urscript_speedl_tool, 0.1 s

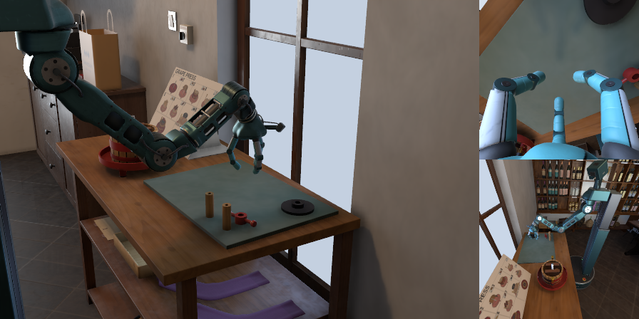R 32 569 1517, 2 100 3, -56 4 -83, 54, tips 0 -35 153, 31 18 153, -31 18 153. Base. Camera 678, 0 34 94, 100 0 0

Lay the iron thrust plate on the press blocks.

speedl(in_tool([0.227, -0.009, 0.071, -0.06, 0.00, 0.49]), a=5)
rq_move(161)
set_thumb([0.000, 0.000, 0.000])
set_index([0.000, 0.000, 0.000])
set_middle([0.000, 0.000, 0.000])
set_base([0.000, 0.000, 0.00])
